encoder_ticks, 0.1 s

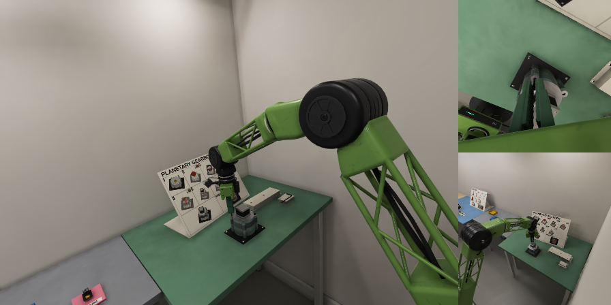R joints -2 28 88 0 64 -50, 856 22 88, 0 0 -100, 78 -62 0, 7. Torso joints 268. Camera 193 434 548, 81 -53 -26, -57 -81 -11
2030,2364,3050,2047,2781,1479,7,268

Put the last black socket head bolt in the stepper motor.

2030,2365,3054,2047,2775,1479,0,268
